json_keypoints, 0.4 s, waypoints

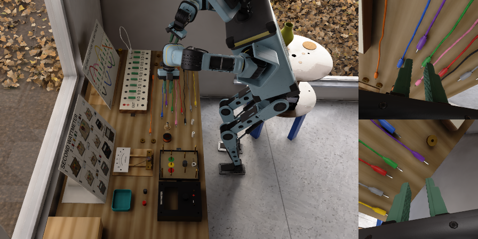R 487 -211 121, 23 -13 -96, 79 -55 27, 24. L 493 196 85, 1 42 -91, -97 -23 -12, 19. Base. Camera 418 1619 1420, 0 -67 -74, -100 -5 4
{"right": {"points": [458.6, -195.3, 236.8, 469.3, -198.3, 115.3, 504.2, -222.7, 127.0]}, "left": {"points": [492.0, 146.0, 194.0, 474.2, 191.4, 82.7, 512.0, 200.6, 87.2]}, "base": [0.0, 0.0, 0.000]}

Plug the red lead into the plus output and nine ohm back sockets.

{"right": {"points": [446.6, -111.1, 194.1, 436.1, -156.9, 81.5, 478.9, -164.5, 89.3]}, "left": {"points": [446.7, 157.9, 170.9, 421.1, 225.0, 72.7, 459.9, 230.0, 73.8]}}
